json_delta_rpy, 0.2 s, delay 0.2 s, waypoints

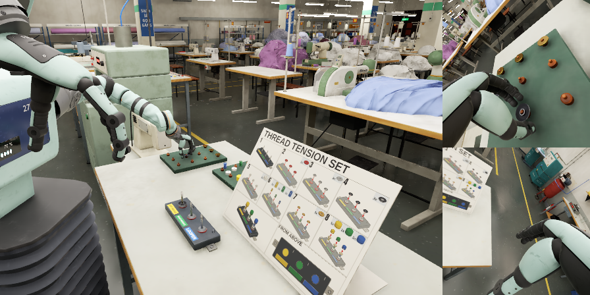R 467 -309 1225, 0 0 -100, 100 0 0, 81, tips 13 -10 103, 18 89 104, 3 90 105. L 327 584 835, 2 2 -100, -47 -88 -3, 35, tips 13 -16 105, 20 -63 105, 5 -63 105. Base. Camera 664 -575 1336, -14 92 -37, 99 15 -1

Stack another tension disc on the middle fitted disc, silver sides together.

{"right": {"position": {"x": 0.1, "y": -0.7, "z": -0.2}, "rotation": {"roll": 0.0, "pitch": 0.1, "yaw": 0.0}}, "left": {"position": {"x": 0.0, "y": 0.1, "z": 0.0}, "grip": 0.24, "thumb": {"thumb_x": 0.1, "thumb_y": -8.4, "thumb_z": 0.0}, "index": {"index_x": 0.0, "index_y": 8.3, "index_z": 0.0}, "middle": {"middle_x": 0.0, "middle_y": 8.3, "middle_z": 0.0}}, "base": {"forward": 0.1, "left": 0.0, "turn_left": 0.0}}
